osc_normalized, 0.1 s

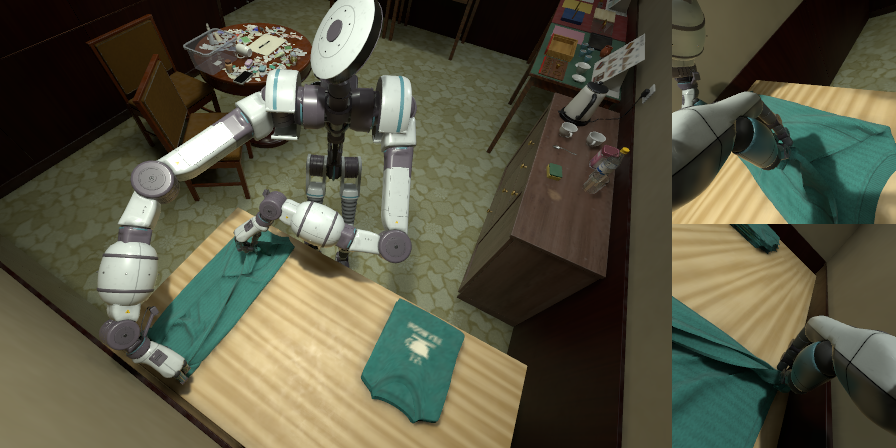R 839 -486 868, 8 -5 -100, 48 88 0, 0, tips 17 53 151, 28 69 154, 6 69 154. L 381 -320 917, 1 1 -100, -46 89 1, 0, tips 22 -53 151, 32 -68 154, 7 -66 152. Base. Camera 1006 -14 2012, -56 2 -83, -3 100 5

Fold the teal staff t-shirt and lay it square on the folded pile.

[-0.010, -0.012, -0.015, 0.000, 0.000, 0.000, 1.00, 0.000, 0.000, 0.000, 0.000, 0.000, 0.000, 0.000, 0.000, 0.000, -0.018, -0.035, -0.049, 0.000, 0.000, 0.000, 1.00, 0.000, 0.000, 0.000, 0.000, 0.000, 0.000, 0.000, 0.000, 0.000, 0.000, 0.000, 0.000]
